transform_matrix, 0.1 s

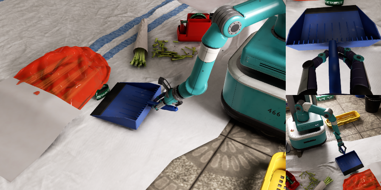R 431 330 65, 70 8 -71, 11 -99 0, 16, tips 0 -15 121, 10 14 122, -10 15 123. Camera -183 1380 1151, 41 -64 -65, -84 -55 1
matrix: 0.706 0.114 0.699 0.431 0.083 -0.994 0.078 0.330 0.703 0.003 -0.711 0.065; gripper: 0.016; thumb: 0.000 -0.015 0.121; index: 0.010 0.014 0.122; middle: -0.010 0.015 0.123

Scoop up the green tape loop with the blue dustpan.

matrix: 0.705 0.113 0.700 0.460 0.082 -0.994 0.078 0.334 0.704 0.003 -0.710 0.065; gripper: 0.001; thumb: 0.000 0.013 0.104; index: 0.010 -0.008 0.111; middle: -0.010 -0.008 0.112
